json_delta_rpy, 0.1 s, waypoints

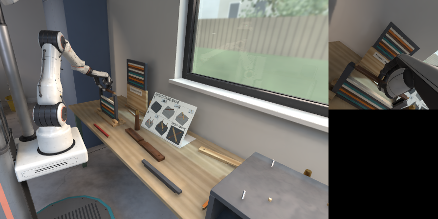R 476 535 1022, 29 1 -96, 95 16 29, 7, tips 22 53 175, 34 82 177, 8 82 177, -14 61 80, -31 59 72. Base. Camera 71 -948 1461, 52 77 -38, 84 -54 5

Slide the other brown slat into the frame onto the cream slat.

{"arm": {"position": {"x": -1.4, "y": -0.1, "z": -1.7}, "rotation": {"roll": 0.1, "pitch": -0.1, "yaw": 0.6}, "grip": 0.00, "thumb": {"thumb_x": 3.0, "thumb_y": 29.1, "thumb_z": -12.1}, "index": {"index_x": -3.6, "index_y": -17.5, "index_z": -6.9}, "middle": {"middle_x": -0.9, "middle_y": -15.7, "middle_z": -7.8}, "ring": {"ring_x": -0.6, "ring_y": -0.2, "ring_z": -0.6}, "little": {"little_x": 0.6, "little_y": -0.1, "little_z": -0.1}}, "base": {"forward": 0.0, "left": 0.5, "turn_left": 0.0}}
